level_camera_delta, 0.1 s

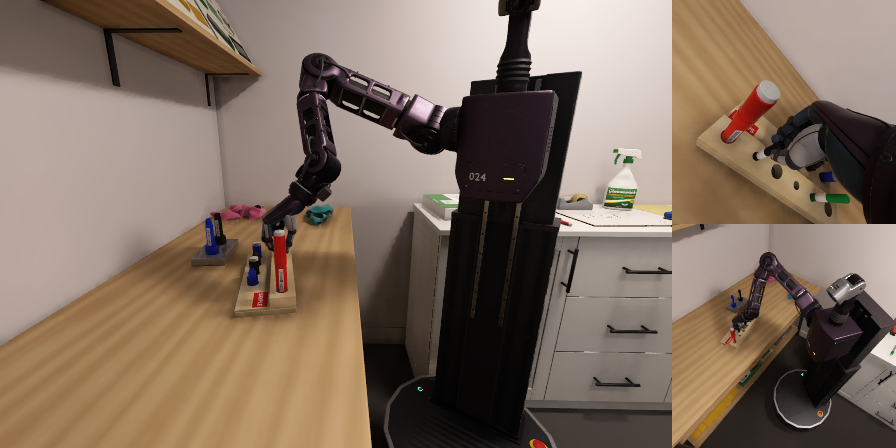R -121 239 650, 0 100 0, -98 0 -18, 7, tips 12 28 105, 20 48 106, 5 48 105, -8 33 54, -18 33 48. Base. Camera 1146, 0 27 96, 100 0 0

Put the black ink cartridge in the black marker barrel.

R500499500500500500493t500504499i499497499m500499500r500501498l501501499
